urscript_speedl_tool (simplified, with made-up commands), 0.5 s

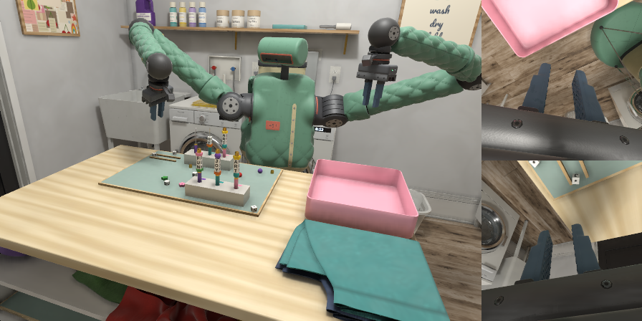R -316 277 1176, -19 91 36, -58 20 -79, 25. L 430 171 1004, 0 100 0, -52 0 85, 27. Camera 1322, 1 36 93, 100 -3 0

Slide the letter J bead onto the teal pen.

right: speedl(in_tool([-0.016, 0.033, 0.087, 0.18, -0.03, 0.67]), a=5)
right: rq_move(198)
left: speedl(in_tool([0.002, 0.000, 0.000, 0.00, 0.00, 0.00]), a=5)
left: rq_move(192)
